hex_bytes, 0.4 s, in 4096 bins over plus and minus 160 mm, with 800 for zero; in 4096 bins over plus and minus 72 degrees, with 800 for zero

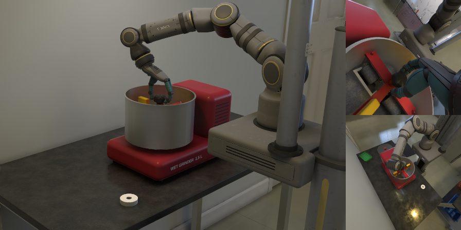R -25 500 1598, 0 100 0, 85 0 -52, 46, tips 13 10 105, 21 68 105, 5 68 105. Base. Camera 731, 1 33 94, 100 -4 0

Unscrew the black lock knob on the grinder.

8028038017F5805D476DD800800800800800800800800800800800800
